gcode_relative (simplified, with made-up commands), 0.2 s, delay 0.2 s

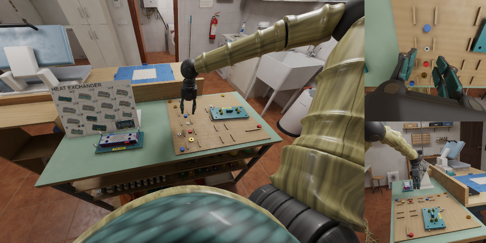R 628 -239 143, 0 1 -100, -41 -91 -1, 48. Base. Head -19 46. Camera 127 -28 597, 66 -23 -71, -33 -94 0

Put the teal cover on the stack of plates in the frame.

G91 G1 X0.4 Y-53.2 Z-0.3 A0.1 B0.1 C-13.6 S43.4
